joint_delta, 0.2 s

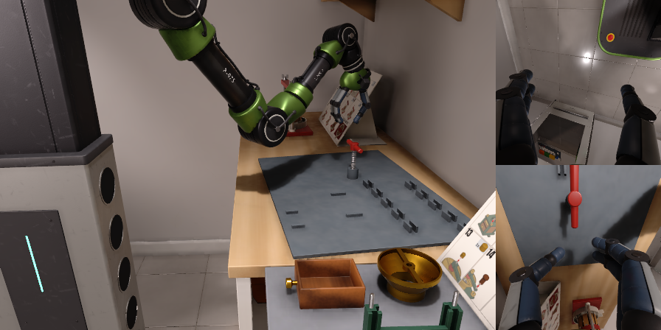R joints 52 32 99 -13 -101 -160, 404 -668 1057, -2 14 -99, -21 97 14, 40, tips 0 -29 146, 12 28 147, -12 28 147. L joints 0 -43 129 0 -109 0, 191 220 796, 30 0 -95, -95 0 -30, 126, tips 0 75 145, 12 -74 147, -12 -74 147. Torso joints 651. Base. Camera -705 -382 1339, 93 2 -36, 1 -100 -4

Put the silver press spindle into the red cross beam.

R559463529511484495499t500500500i500500500m500500499 L500501499500500500500i500500500m500500500
